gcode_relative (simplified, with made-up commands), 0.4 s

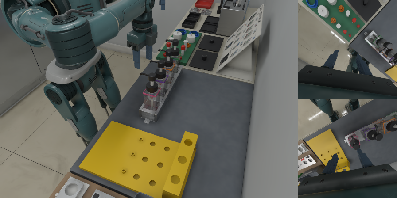R 346 -67 297, 0 0 -100, 21 98 0, 60. L 239 419 316, 1 1 -100, 47 -89 0, 56. Base. Camera 629 -689 740, -28 68 -68, 92 39 0

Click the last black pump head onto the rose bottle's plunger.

T1 G91 G1 X-13.8 Y-20.3 Z24.4
